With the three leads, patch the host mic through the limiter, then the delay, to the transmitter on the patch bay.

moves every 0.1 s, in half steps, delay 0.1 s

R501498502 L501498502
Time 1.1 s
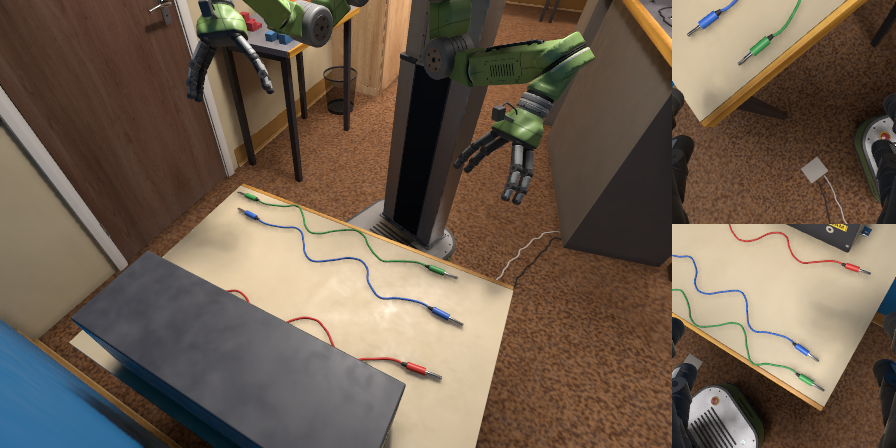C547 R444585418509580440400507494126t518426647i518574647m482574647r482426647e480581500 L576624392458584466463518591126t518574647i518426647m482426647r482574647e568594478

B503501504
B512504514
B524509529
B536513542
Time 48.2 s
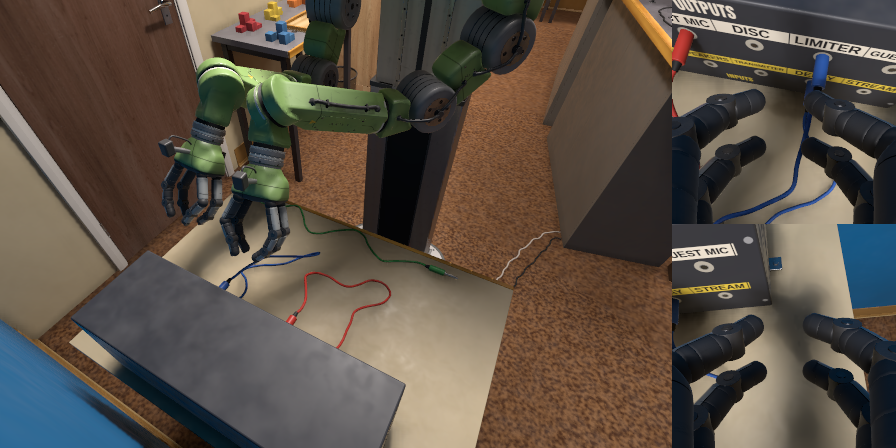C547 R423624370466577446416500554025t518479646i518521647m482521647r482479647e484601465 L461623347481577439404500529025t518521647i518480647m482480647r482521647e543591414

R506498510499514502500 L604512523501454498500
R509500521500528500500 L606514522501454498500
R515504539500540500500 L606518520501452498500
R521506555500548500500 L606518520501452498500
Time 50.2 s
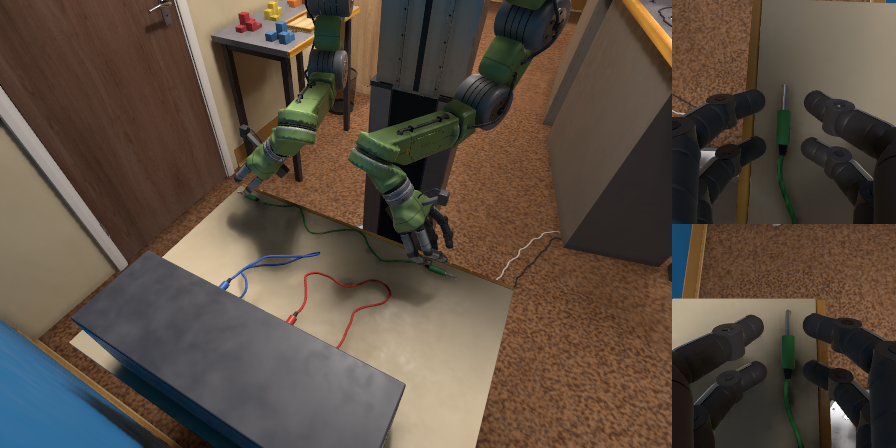C547 R441648424443577530547500588025t518479646i518521647m482521647r482479647e492603480 L549649364556577470453500412025t518521647i518480647m482480647r482521647e577599428

R501500502 L502500501
hold
hold
R500518500 L499518502
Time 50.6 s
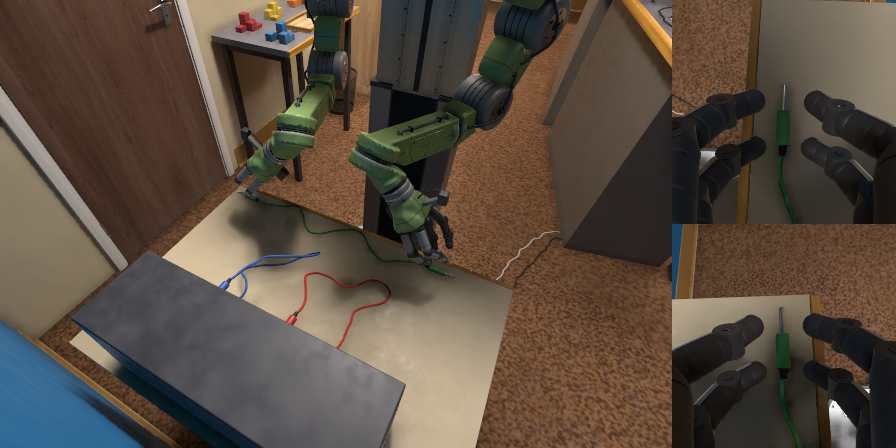C547 R441649424444577531549500587025t518479646i518521647m482521647r482479647e492603480 L549649364556577470453500412025t518521647i518480647m482480647r482521647e577599428

R499538498500498500500 L499538502498502499500
R498544499 L500544500
R500538500t500502500i500497500m500497500r500503500 L500536500499502502500t500496500i500503500m500503500r500497500
R501528502t500504500i500495500m500495500r500505500 L502526501t500494500i500506500m500505500r500495500
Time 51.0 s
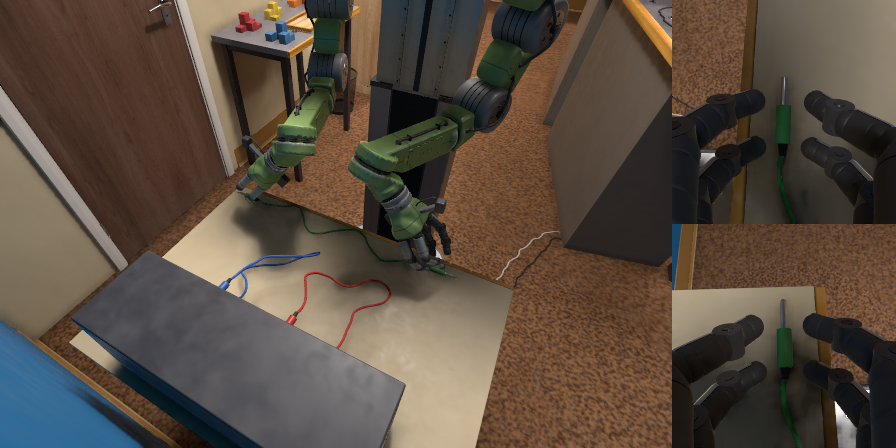C547 R441655424444577531549500587025t518479646i518521647m482521647r482479647e492604479 L549655364556577469452500412025t518521647i518480647m482480647r482521647e576601428

R503518503t500504500m500495500r500505500 L501518502t500494500m500505500r500495500
R501508502t500504500i500495500m500495500r500506500 L501510502t500494500i500506500m500505500r500495500
Rt500504500i500495500m500495500r500505500 Lt500494500i500506500m500505500r500495500
Rt500504500i500495500m500494500r500506500 Lt500494500i500506500m500505500r500495500
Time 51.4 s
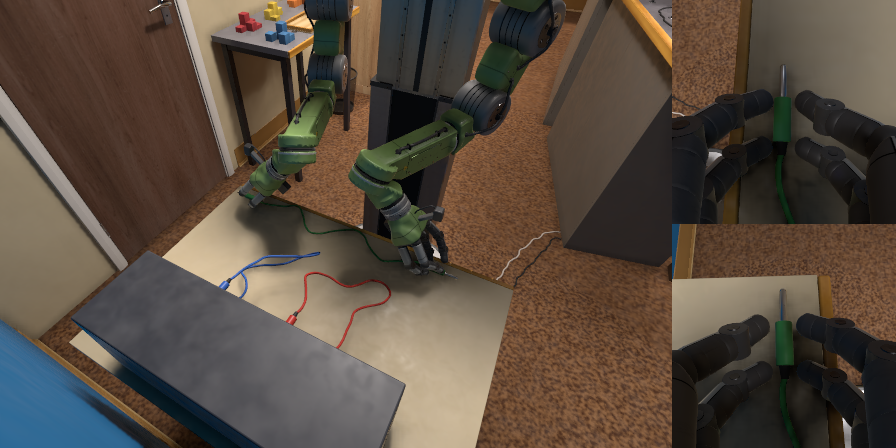C547 R441659424444577531548500587014t518485646i518515647m482516647r482485647e492605479 L549659364556577469452500412010t518512647i518486647m482485647r482515647e576602428

Rt500504500i500495500m500494500r500506500 Lt500494500i500506500m500505500r500495500
Rt500504500i500495500m500494500r500506500 Lt500495500i500506500m500505500r500495500
Rt500504500i500495500m500494500r500506500 Li500505500m500506500r500495500
Rt500504500i500495500m500499499r500501499 Li500502499m500502499r500499499
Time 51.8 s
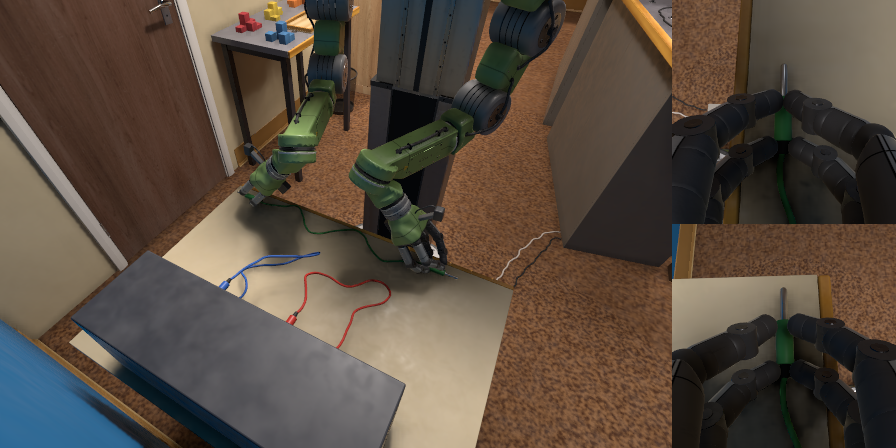C547 R441659424444577531548500587005t518489646i518510647m482511647r482490647e492605479 L549659364555577469452500412000t518506647i518492647m482489647r482511647e577602428

Rt500504500i500496500 Lt500495497i500506496m500506497r500494497
Rt500504500
Rt500507496i500488494m500485494r500515494 Lt500496498i500506498
Rt500511494i500482490m500479491r500521491 Li500506498
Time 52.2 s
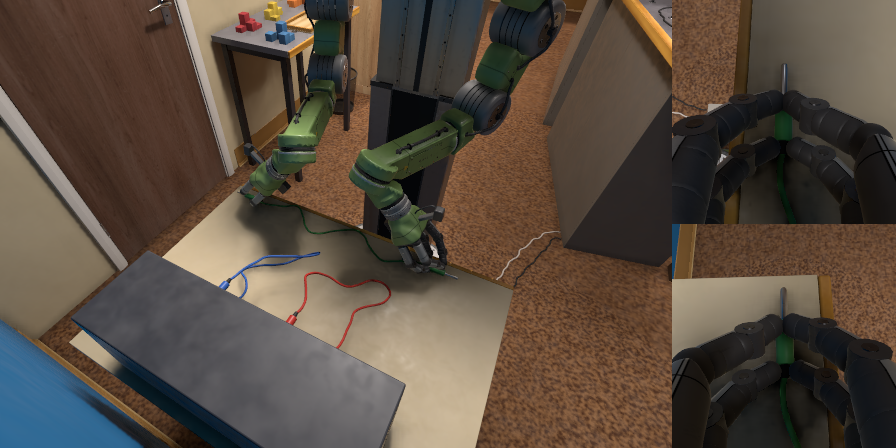C547 R441659424444577531548500587000t518493647i518507647m482511647r482490647e492605479 L549659364555577469452500412000t518505646i518493646m482490646r482510646e577602428

Rt500503498i500492496m500490497r500511497
Rt500505498i500491496m500489496r500512496
Rt500506497i500490495m500487495r500513495
R501502502t500507497i500489495m500485494r500514494
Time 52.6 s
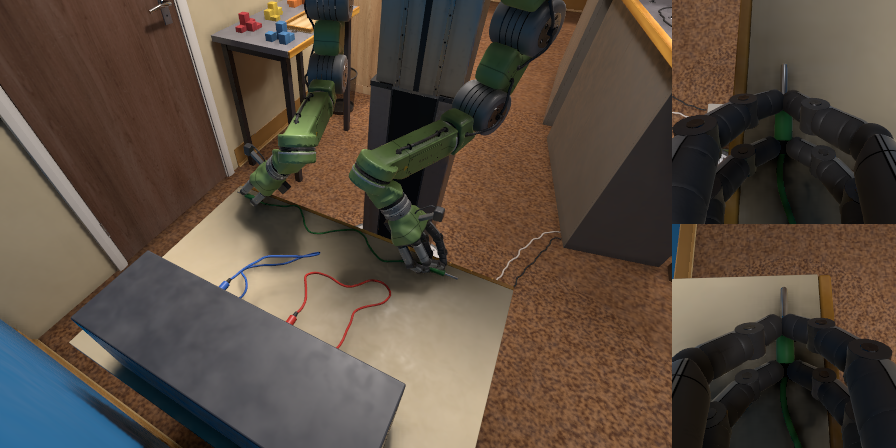C547 R441659424444577531548500587000t518493646i518505646m482510647r482492647e492605479 L549659364555577469452500412000t518505647i518493647m482490646r482510646e577602428

R501496502t500508496i500487494m500484493r500516493 L500494500t500497498i500505498
R502472501t500507497i500488495m500485494r500515494 L497472495500502500500
R502440494500498500500t500504498i500493497m500489496r500511496 L493444488500508500500
R507408481500492500500 L483426471498524499500t500494498i500509496m500508497r500491497
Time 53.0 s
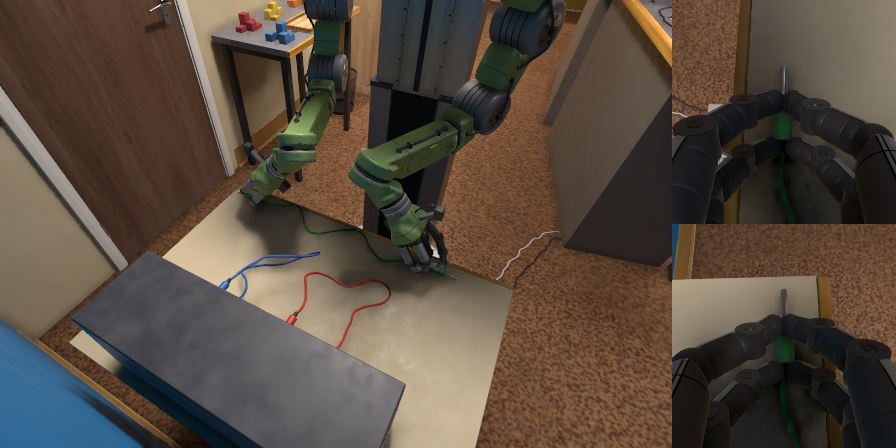C547 R441657424444577531548500588000t518493646i518505646m482509647r482492647e492604479 L549657364555577469451500413000t518506646i518493647m482490646r482510646e577602428

R513394466500484500500t500505498i500492496 L474426456498540499500
R520394449500472500500t500505498r500511495e496484474 L469434444499548498500
R523406436500464500500e496488468 L466446441501552498500
R527418422500458500500 L463456438500552500500t500494497
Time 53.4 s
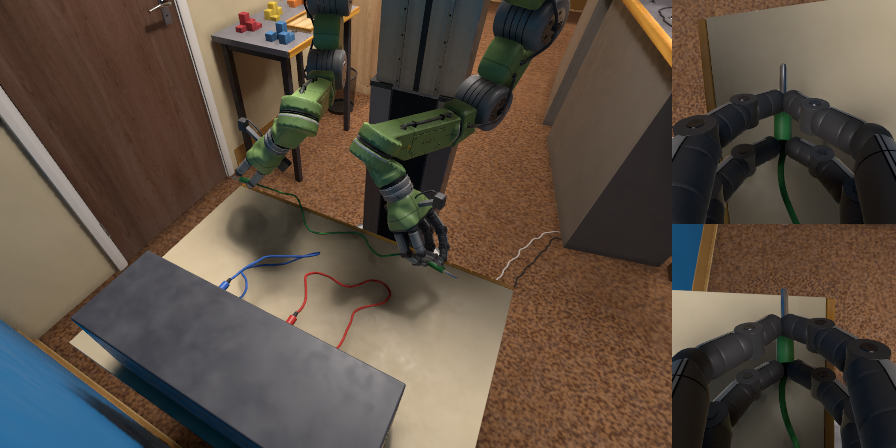C547 R444635415440577522534500594000t518493646i518505646m482509647r482492648e491600475 L543642353545577454428500430000t518505647i518493647m482490646r482509647e576599428

R529434415502456501500 L464464439500552500500
R530448411502454501500 L464470439498554499500
R532460409500452500500 L464472441498554501500i500509496
R534470410498450499500 L466478441498554501500
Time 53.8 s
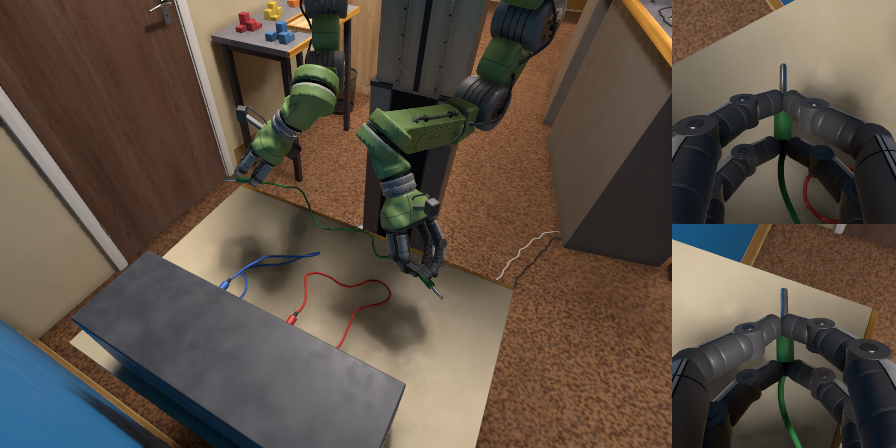C547 R448623398436577505507499600000t518493646i518505646m482509647r482492648e491599468 L535635341528577443409501458000t518505646i518493647m482490646r482509647e576599427

R534480410498450499500 L466480441499552502500
R535492408498450499500 L463484443499552502500
R535502408498450499500 L463488443499554502500
R534512410498450499500 L465494443499554502500
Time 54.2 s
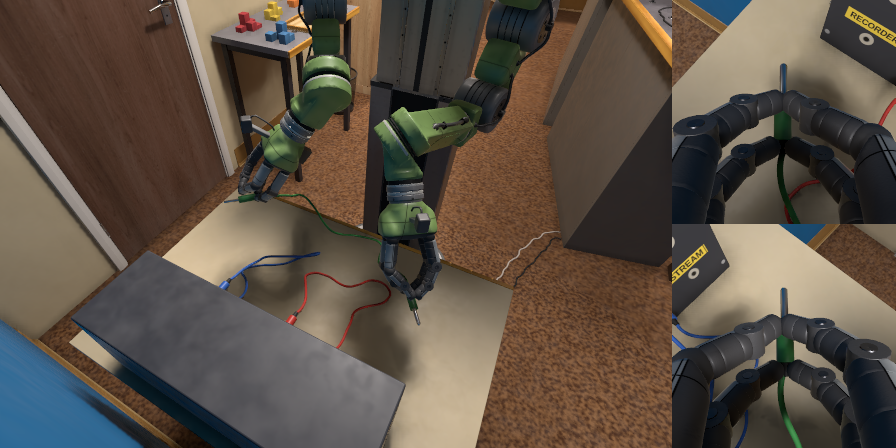C547 R455618378439577483472499596000t518493646i518505646m482509647r482492648e492598460 L527631329504577437400500494000t518505646i518493647m482490646r482509647e574599425

R532520411498448499500 L467496444500554500500
R531532413498448499500 L468498448499550502500
R529542415499450498500 L471502455499544502500
R525558420499452498500 L477506463499534502500
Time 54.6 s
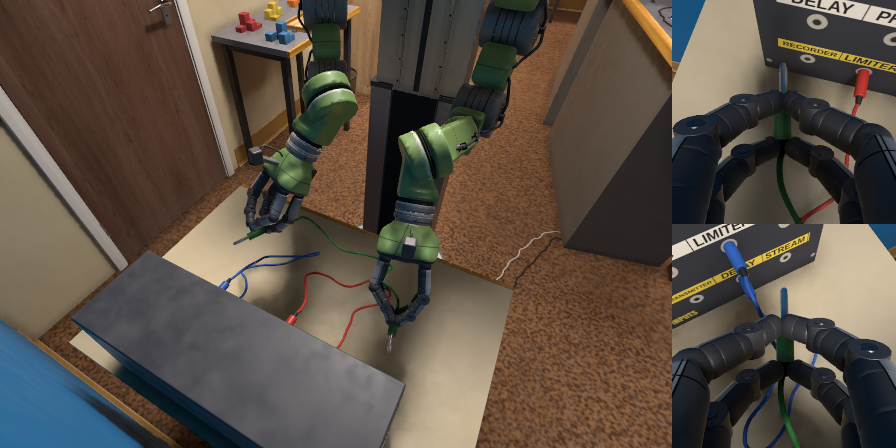C547 R463624356450577460436498577000t518493646i518505646m482509647r482492648e492599453 L518630315478577440406500535000t518505646i518493647m482490646r482509647e570598416

R522572425497454497500 L483506471499524502500
R516582440496458499500 L490504485500512500500
R508582455496466499500
R501574471499480498500
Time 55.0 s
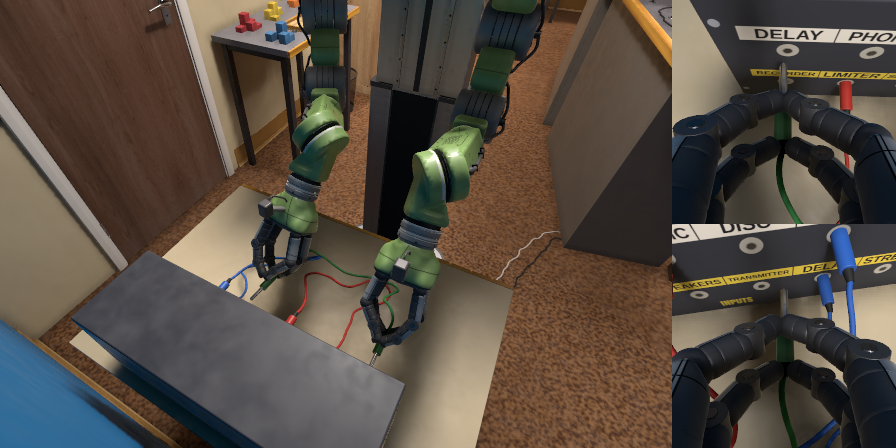C547 R467636341463577448418499557000t518493646i518505646m482509647r482492648e491600450 L514631310470577444412500548000t518505646i518493647m482490646r482509647e569598412

R498558485499490498500 L501498504
R497534495
hold
hold
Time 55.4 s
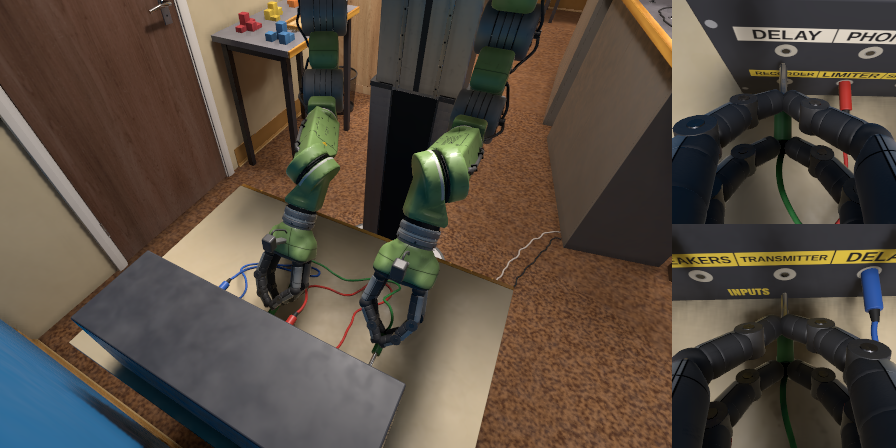C547 R467648336469577445412500548000t518493646i518505646m482509647r482492648e490601448 L514631310470577444412500548000t518505646i518493647m482490646r482509647e569598412

hold
hold
hold
R499500504 L499498504
L497500503
